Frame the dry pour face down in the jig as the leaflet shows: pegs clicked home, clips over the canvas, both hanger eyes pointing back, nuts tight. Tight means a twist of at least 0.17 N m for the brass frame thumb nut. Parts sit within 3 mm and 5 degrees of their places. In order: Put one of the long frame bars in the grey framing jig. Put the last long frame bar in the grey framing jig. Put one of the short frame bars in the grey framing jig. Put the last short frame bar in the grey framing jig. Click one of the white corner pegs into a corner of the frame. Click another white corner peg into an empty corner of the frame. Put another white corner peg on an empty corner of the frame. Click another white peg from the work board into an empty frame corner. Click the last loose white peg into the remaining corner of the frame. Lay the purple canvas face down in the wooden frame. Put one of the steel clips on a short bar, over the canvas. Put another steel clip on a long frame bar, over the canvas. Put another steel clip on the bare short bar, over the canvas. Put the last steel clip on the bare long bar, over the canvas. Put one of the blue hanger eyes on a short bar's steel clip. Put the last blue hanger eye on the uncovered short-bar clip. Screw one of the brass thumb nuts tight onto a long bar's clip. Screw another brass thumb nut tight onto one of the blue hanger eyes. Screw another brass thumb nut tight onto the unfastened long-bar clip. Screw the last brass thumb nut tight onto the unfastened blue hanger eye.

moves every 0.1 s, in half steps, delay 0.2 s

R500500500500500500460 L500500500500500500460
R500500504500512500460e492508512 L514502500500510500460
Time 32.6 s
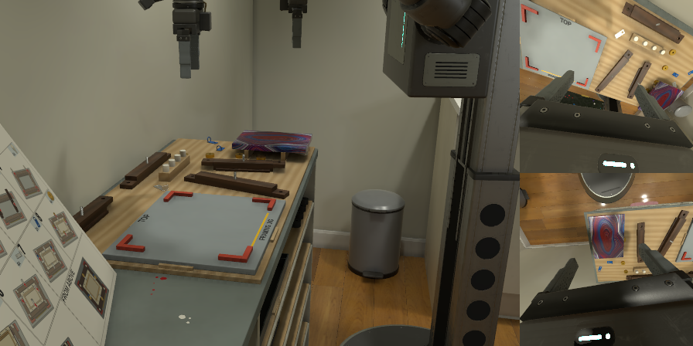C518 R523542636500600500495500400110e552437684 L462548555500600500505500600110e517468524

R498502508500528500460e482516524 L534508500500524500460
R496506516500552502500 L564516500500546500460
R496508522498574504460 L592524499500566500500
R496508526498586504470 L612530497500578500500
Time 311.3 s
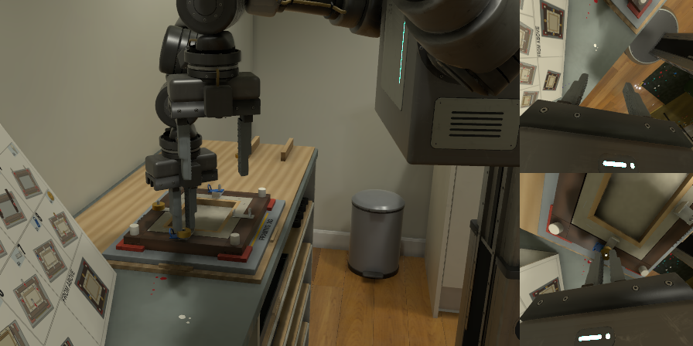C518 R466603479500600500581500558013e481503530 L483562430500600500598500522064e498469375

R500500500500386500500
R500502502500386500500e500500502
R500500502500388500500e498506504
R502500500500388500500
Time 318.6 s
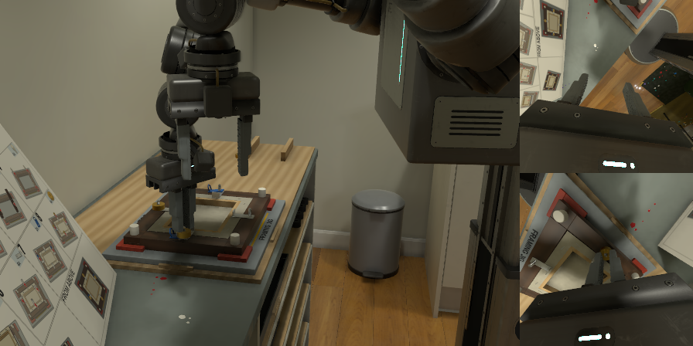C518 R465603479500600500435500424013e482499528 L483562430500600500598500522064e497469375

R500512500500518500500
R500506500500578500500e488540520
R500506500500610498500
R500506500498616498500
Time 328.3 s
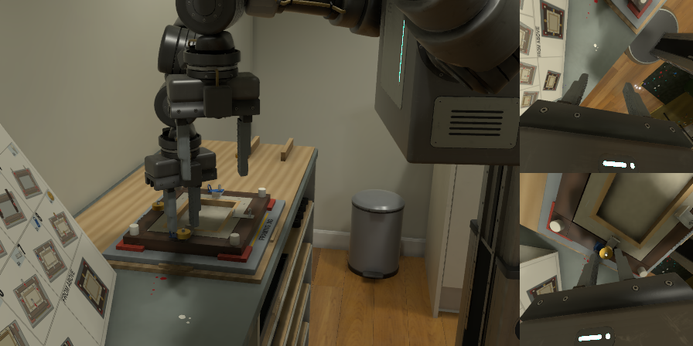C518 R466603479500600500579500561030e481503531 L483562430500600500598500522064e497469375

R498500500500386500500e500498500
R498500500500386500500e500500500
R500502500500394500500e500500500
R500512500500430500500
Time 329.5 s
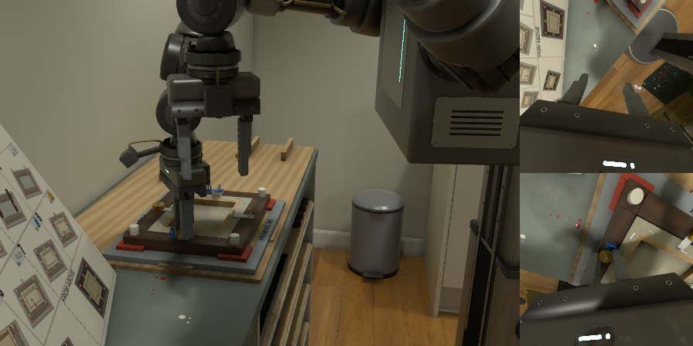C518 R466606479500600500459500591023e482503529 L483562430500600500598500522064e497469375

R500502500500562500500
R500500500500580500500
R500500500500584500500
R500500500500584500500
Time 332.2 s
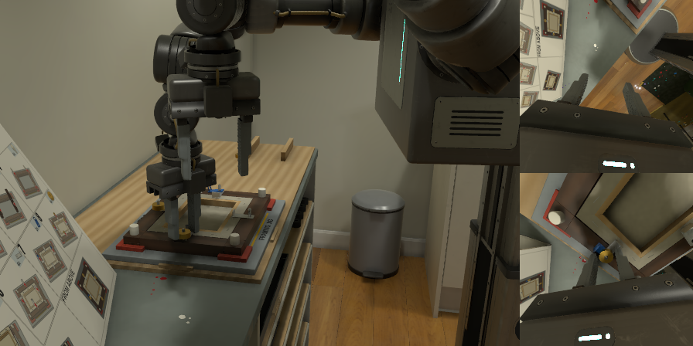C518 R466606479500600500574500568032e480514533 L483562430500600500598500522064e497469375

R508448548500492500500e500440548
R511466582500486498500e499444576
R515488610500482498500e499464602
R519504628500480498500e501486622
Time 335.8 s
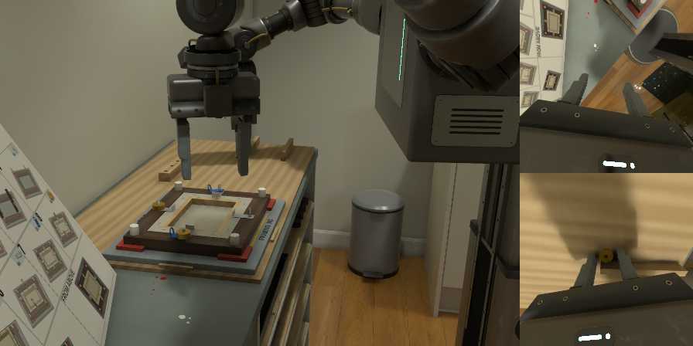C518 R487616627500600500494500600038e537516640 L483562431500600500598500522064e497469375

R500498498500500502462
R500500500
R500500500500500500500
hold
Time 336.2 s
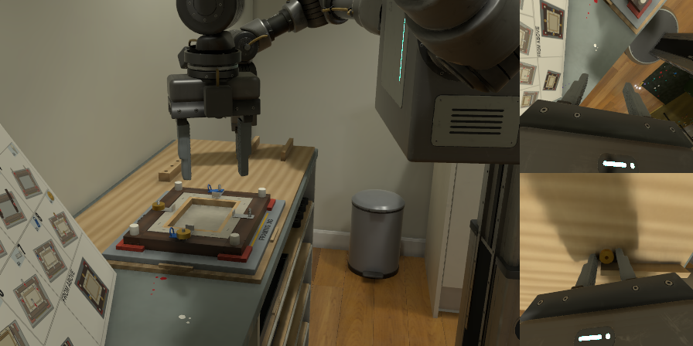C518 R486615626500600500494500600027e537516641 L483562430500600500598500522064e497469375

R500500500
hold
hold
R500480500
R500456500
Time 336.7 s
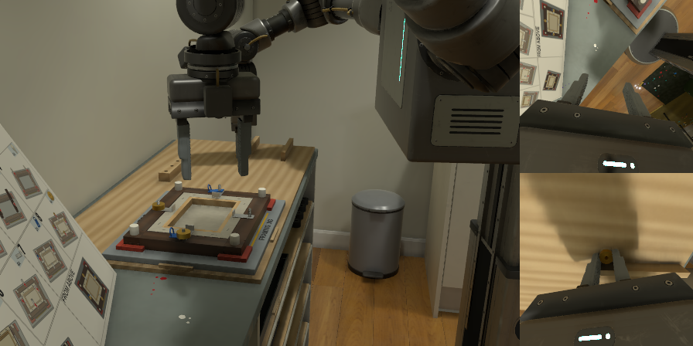C518 R486615626500600500494500600022e537516641 L483562430500600500598500522064e497469375

R500430492500494500500
R502420478500486500500
R502430450500466500500
R503452424500446498500
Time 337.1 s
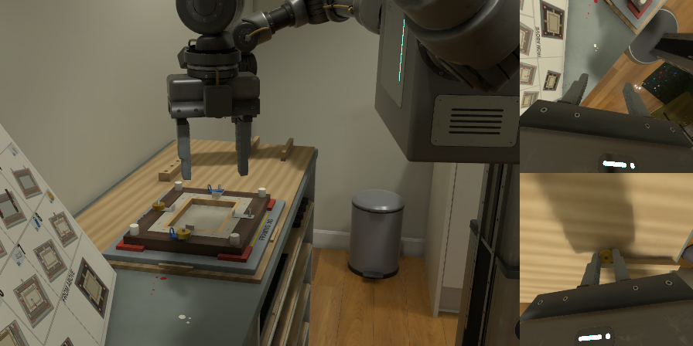C518 R486608626500600500493500600022e540513641 L483562431500600500598500522064e497469375

R501478396500426498500e454478480
R503494376500412498500e438478472
R505500364500404500500
R507502362498402500500
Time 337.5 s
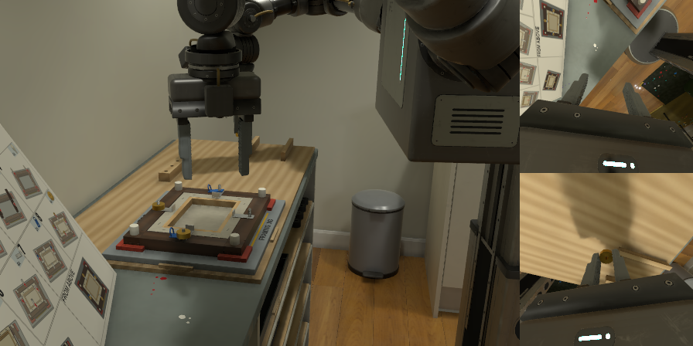C518 R487597609500600500452499587022e533507638 L483562430500600500598500522064e497469375

R505504362498402498500
R505504362498402498500
R505504360498402500500e395488413
R503502362498404500500
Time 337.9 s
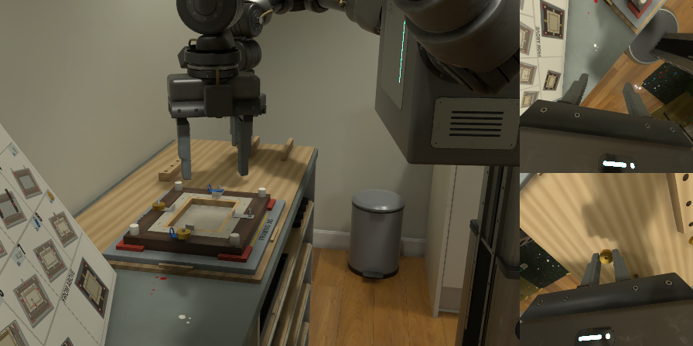C518 R488598581500600501407500536022e514505626 L483562430500600500598500522064e497469375

R505502362500404500500
R507502362500404500500
R505502362500402500500e415498367
R505502364500404498500e429496365
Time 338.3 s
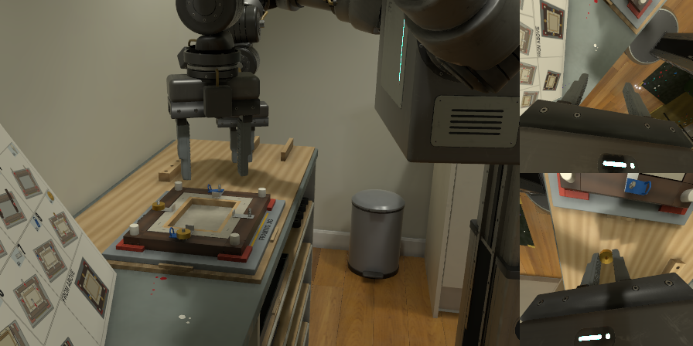C518 R489598556500600500403500477022e498504610 L483562430500600500598500522064e497469375

R505502362498402500500e441498364
R505502366498404500500e455502366
R505500378500412500500e467500376
R505502394500426500500e481502388
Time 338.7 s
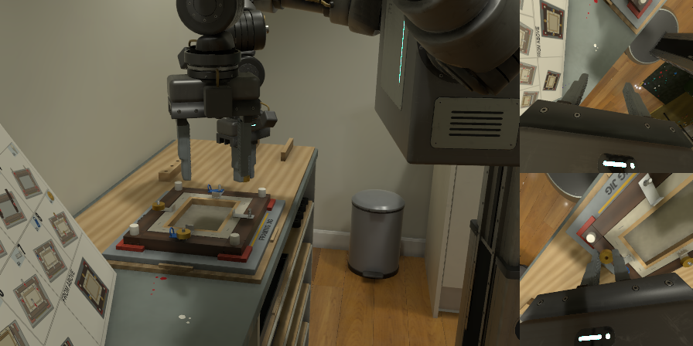C518 R491599525500600500448500415022e481504575 L483562430500600500598500522064e497469375

R503500424498446500500
R502500454498466500500
R500500480500484500500
hold
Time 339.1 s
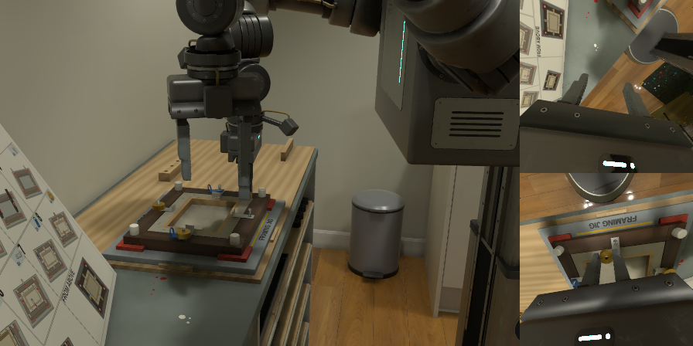C518 R492599506500600500490500401022e479504559 L483562430500600500598500522064e497469375

hold
hold
hold
hold
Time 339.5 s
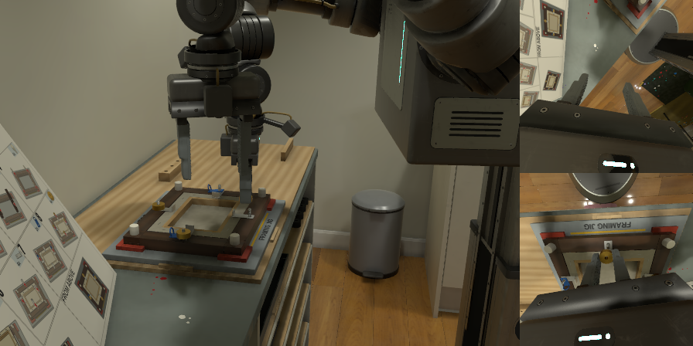C518 R492599504500600500497500400022e479504556 L483562430500600500598500522064e498469375

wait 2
R504504496
R510508494
R512514494
R510518494498500500500
R504518496
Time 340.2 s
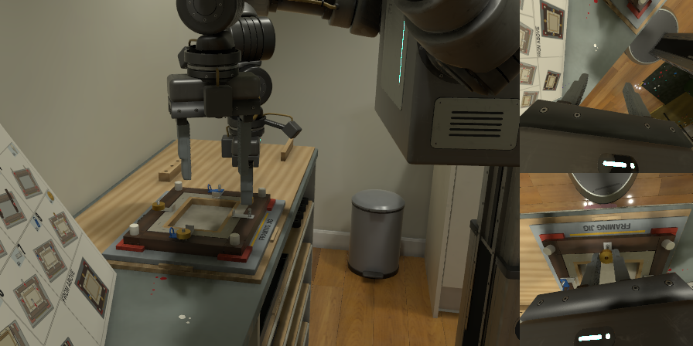C518 R493600503500600500497500400022e479505555 L483562430500600500598500522064e498469375

R500514500
R500508502
R502504500
hold
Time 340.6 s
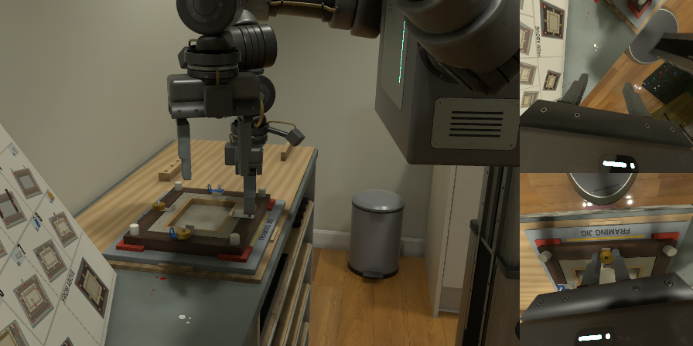C518 R494603502500600500497500400022e478508555 L483562430500600500598500522064e498469375

hold
hold
R500502500
R500506500
R500510500
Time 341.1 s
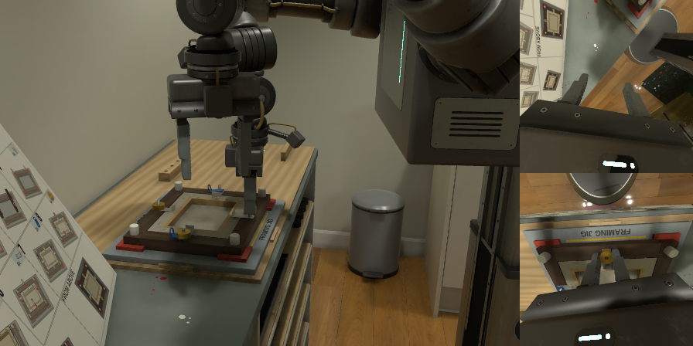C518 R494604502500600500497500400022e478508555 L483562430500600500598500522064e497469375

R500512500500506500504
R500508500500546500500
R500502500500590500500
R500502500500612500500
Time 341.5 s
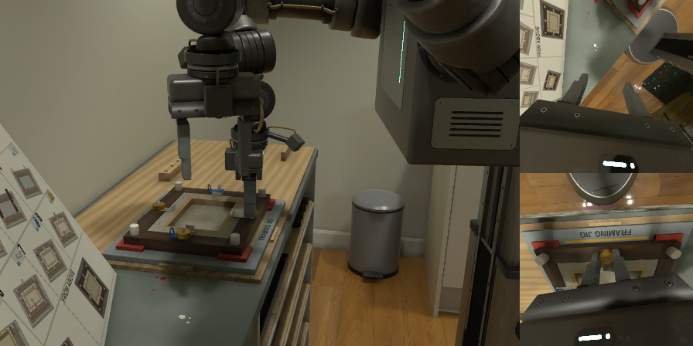C518 R494606502500600500495500400022e478510555 L483562430500600500598500522064e498469375

R500502500500618500500e500490496
R500502500500618500500e502482488
R500502500500618500500
R500502500500620500500
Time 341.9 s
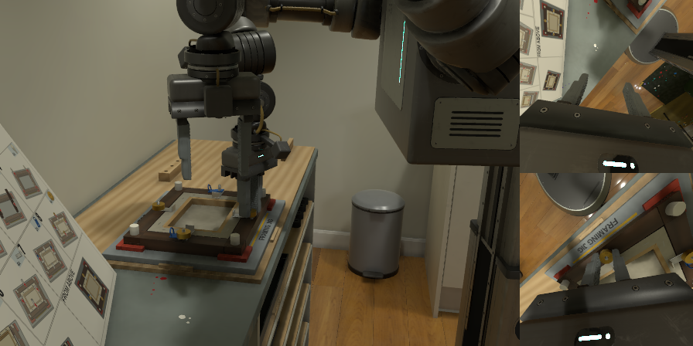C518 R494606502500600500431500427023e478511555 L483562430500600500598500522064e497469375

R502502500500620500500
R502502500500618500500e498506502
R502502500500618498500e500484496
R502502500500620498500
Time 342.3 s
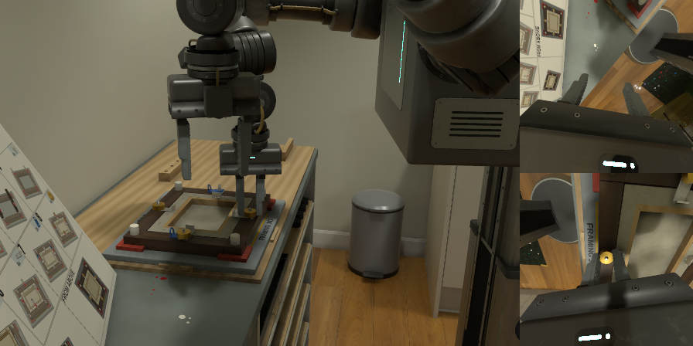C518 R494606502500600500401500512023e478511555 L483562430500600500598500522064e497469375

R502502500500618500500
R502502500500618500500
R502502500500620498500e500512502
R502502500500618498500e500492498
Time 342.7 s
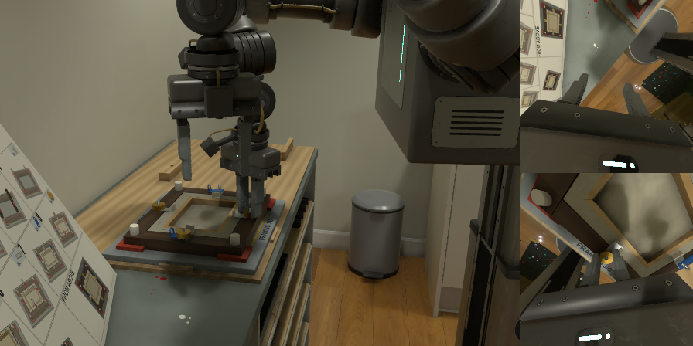C518 R494606502500600500434500576023e478510554 L483562430500600500598500522064e497469375

R502502500500618500500e500486496
R502502500500618500500
R502502500500618500500e500506500
R502502500500620498500
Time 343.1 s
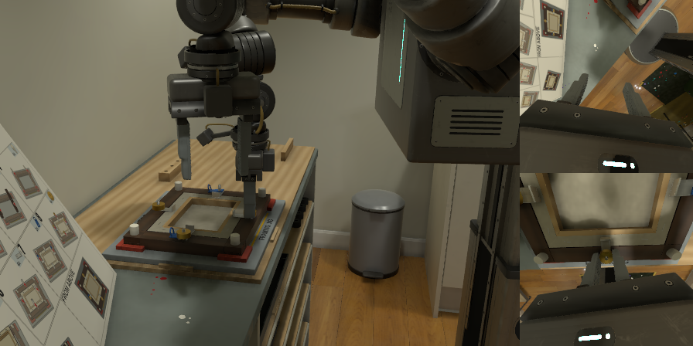C518 R494606502500600500523500597023e478510554 L483562430500600500598500522064e497469375

R502502500500618498500
R502502500500620500500e500492496
R502502500500618500500
R502502500500618500500e500496496
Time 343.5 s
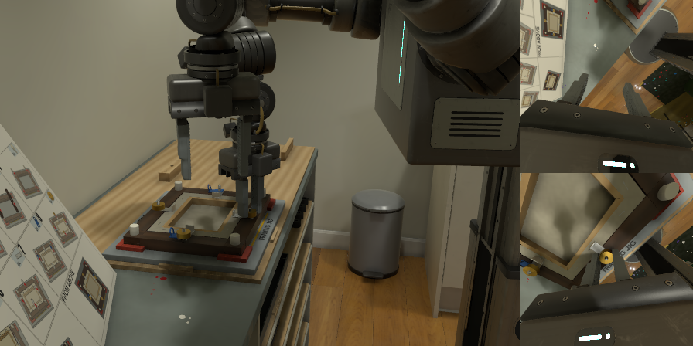C518 R494606502500600500588500548023e478511554 L483562430500600500598500522064e498469375

R502502500500618498500
R502502500500616498500
R502500500500610500500
R500500500500570500500
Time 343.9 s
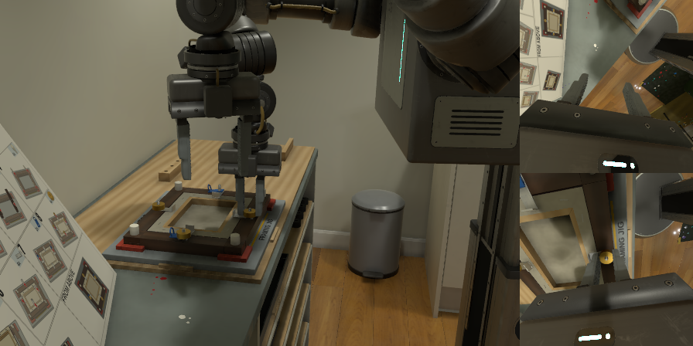C518 R494606502500600500597500477023e478510554 L483562430500600500598500522064e497469375

R500500500500528500500
hold
hold
hold
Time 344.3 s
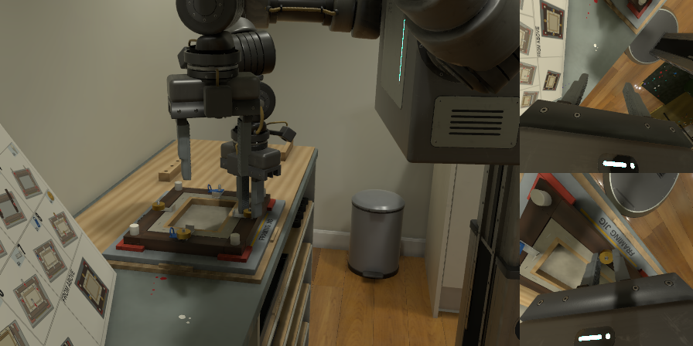C518 R494606502500600500573500431023e478513555 L483562430500600500598500522064e497469375

R500502500500500500510
R500502500500494500508
R500502500500458500500e500494498
R500502500500418500500
R500500500500394500500
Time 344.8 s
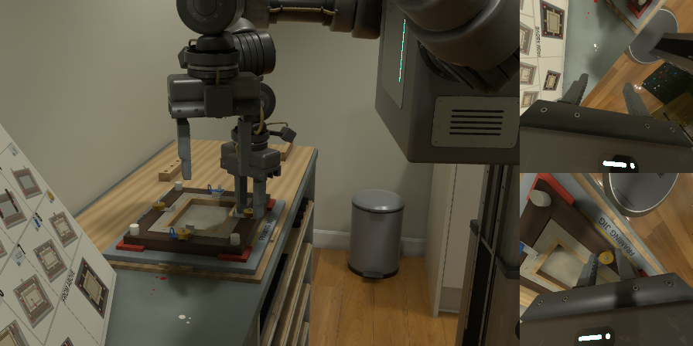C518 R494606502500600500573500432030e478513555 L483562430500600500598500522064e497469375

R500498500500390500500e500482496
R500500500500392500500
R500500500500392500500
R500500500500392500500
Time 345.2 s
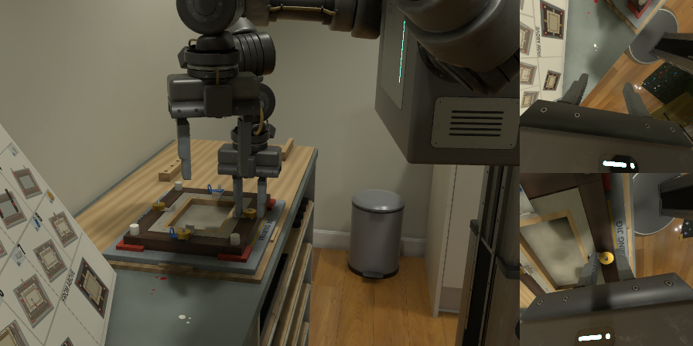C518 R494606502500600500600500492031e478511554 L483562430500600500598500522064e497469375

R500500502500390500500e502486492
R500500502500392500500
R500498500500390500500
R500498500500392500500
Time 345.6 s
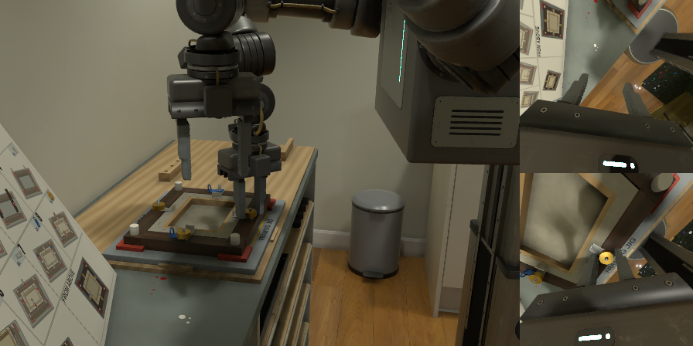C518 R494607502500600500578500563031e478508553 L483562430500600500598500522064e497469375

R500500500498392500500e502484496
R500500500498390500500
R500500500500390500500
R502500500500390500500
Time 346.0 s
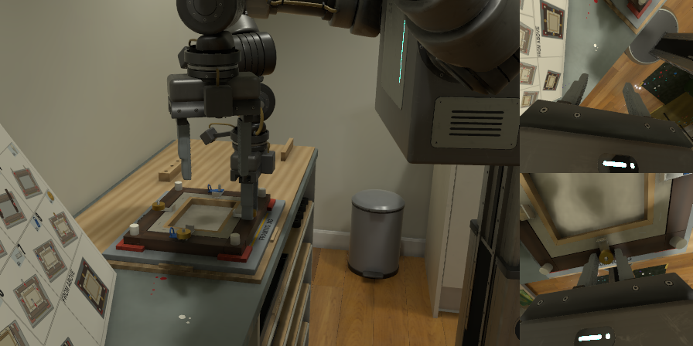C518 R494606502500600500502500600031e478505552 L483562430500600500598500522064e497469375

R500500500500390500500
R500500500500390500500e502484492
R500500500500390500500
R500500500500392500500
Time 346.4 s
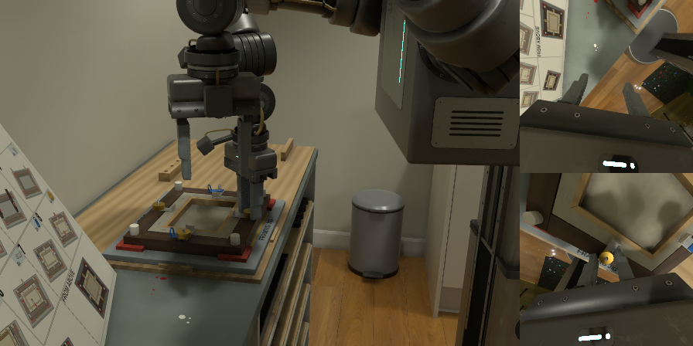C518 R494606502500600500438500579031e479503551 L483562430500600500598500522064e497469375

R500500500500390500500
R500498502500390500500e502484494
R500498500498390500500
R500500500498392500500
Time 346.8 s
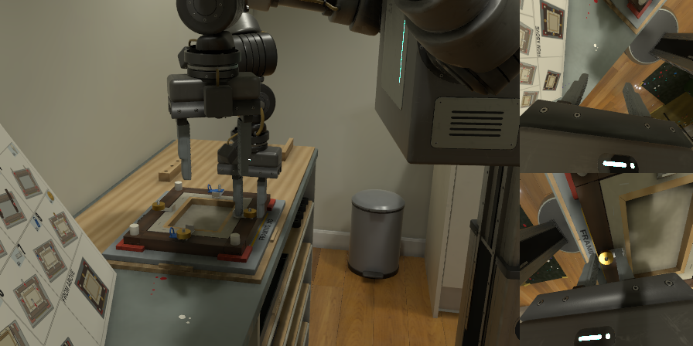C518 R494607502500600501400500503031e479500549 L483562430500600500598500522064e497469375

R500502500500392500500e504486488
R500500500500390500500
R500498500500398500487
R502498500500434500500
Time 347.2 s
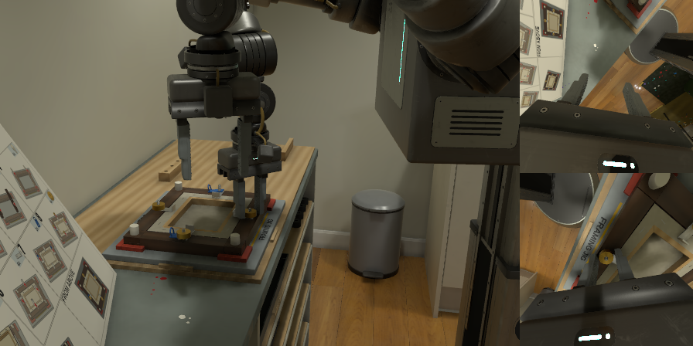C518 R494607502500600500427500432031e480497547 L483562430500600500598500522064e497469375

hold
R500500500500496500500
R500500500500508500500
R500500500500544500492
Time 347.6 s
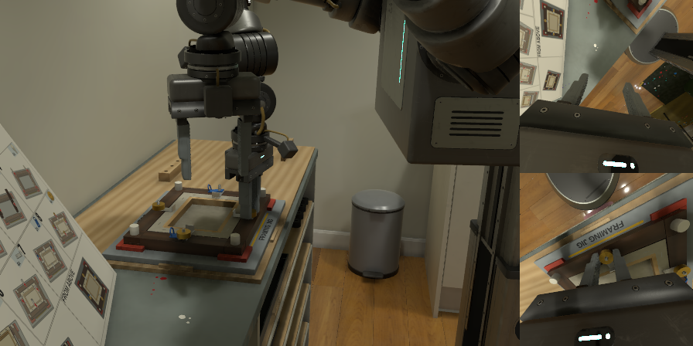C518 R494606502500600500458500409024e480496546 L483562430500600500598500522064e497469375

R500500500500582500500
R500500500500604500500e498510504
R500500500500610500500
R500500500500608500500
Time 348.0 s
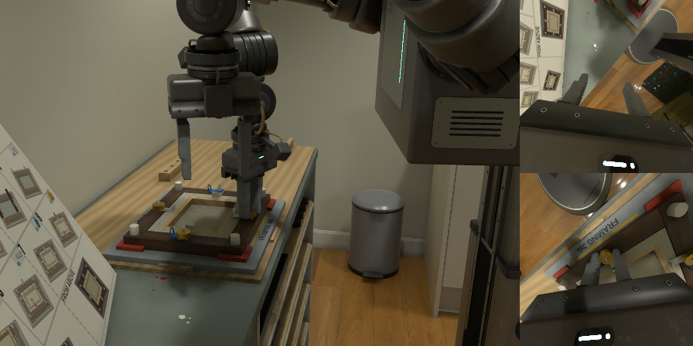C518 R494606502500600500434500425024e480498547 L483562430500600500598500522064e497469375

R500500500500610500500
R500500500500608500500e498510506
R500500500500608500500
R500500500500610500500
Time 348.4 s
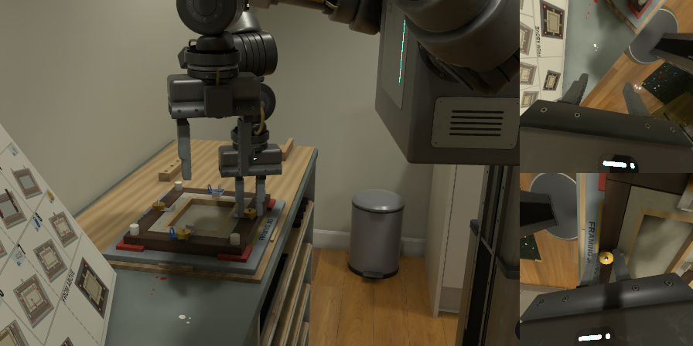C518 R494606502500600500400500493024e479500549 L483562430500600500598500522064e497469375

R500500500500608500500
R500500500500608500500e498508508
R500500500500610500500
R500500500500610500500
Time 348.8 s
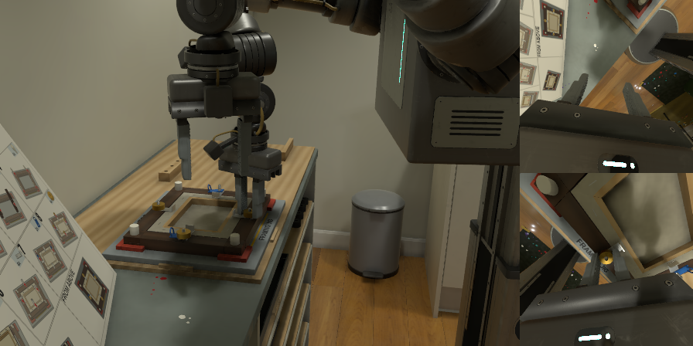C518 R494606502500600500430500572024e479503551 L483562430500600500598500522064e497469375

R500500500500610500500
R500500500500610500500e500508502
R500500500500610500500
R500500500500608502500
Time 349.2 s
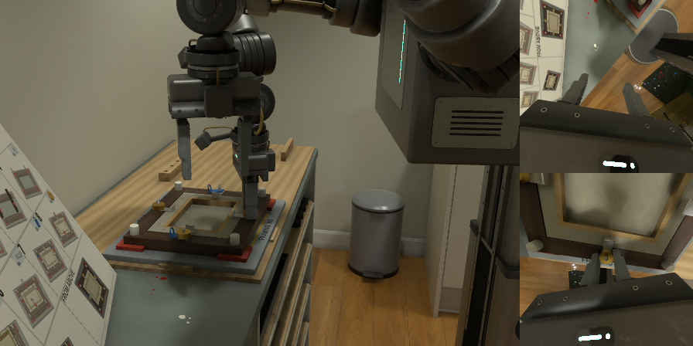C518 R494606502500600500491500600024e478505552 L483562430500600500598500522064e497469375

R500500502500608500500
R500500502500608500500
R500500500500608500500e498508506
R500500500500608500500
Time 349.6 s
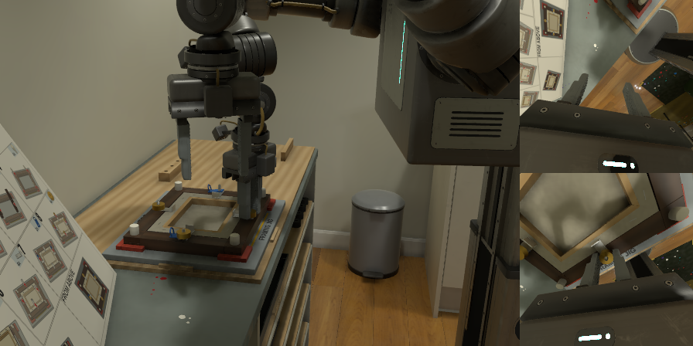C518 R494606502500600500563500577024e478508553 L483562430500600500598500522064e498469375

R500500500500610500500
R500500500500610500500
R500500500500610500500e500510502
R500500500500610500500
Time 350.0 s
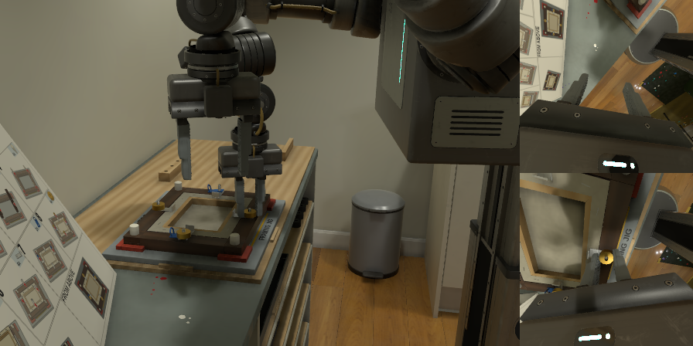C518 R494607502500600500599500512024e478510554 L483562430500600500598500522064e497469375

R500500500500604500500
R500498500500568500500
hold
hold
